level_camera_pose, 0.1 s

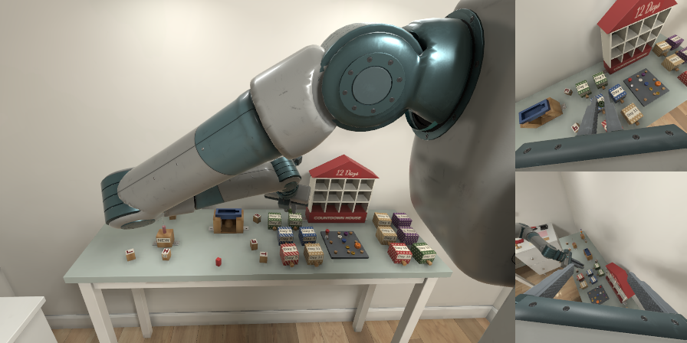R 455 64 752, -69 65 32, 52 13 85, 128. L 128 483 730, 21 78 59, 95 0 -33, 15. Base. Camera 662, 2 43 90, 100 -4 0
R614516438431565532552513585128 L532621433521578559595500467015 B500500500

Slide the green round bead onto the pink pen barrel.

L514621434508578562599501486013
